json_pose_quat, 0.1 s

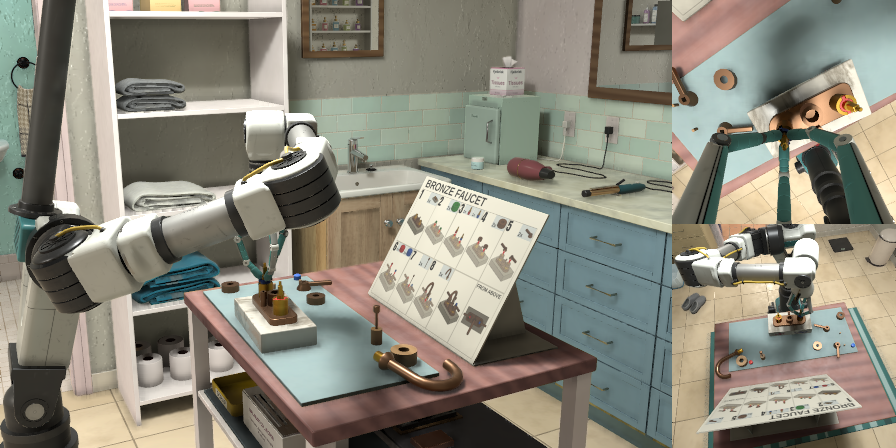R 449 -28 110, -1 2 -100, -88 -48 0, 9, tips 0 -10 198, 9 6 199, -10 6 199. Base. Camera -34 -1403 581, 41 88 -25, 91 -42 -1
{"arm": {"position": [0.449, -0.028, 0.110], "rotation": [0.005, -0.861, 0.509, 0.009], "gripper": 0.009, "thumb": [0.000, -0.010, 0.198], "index": [0.009, 0.006, 0.199], "middle": [-0.010, 0.006, 0.199]}, "base": [0.000, 0.000, 0.000]}

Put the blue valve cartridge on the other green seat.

{"arm": {"position": [0.449, -0.027, 0.102], "gripper": 0.000, "thumb": [0.000, 0.001, 0.194], "index": [-0.006, -0.002, 0.192], "middle": [0.006, -0.003, 0.192]}}
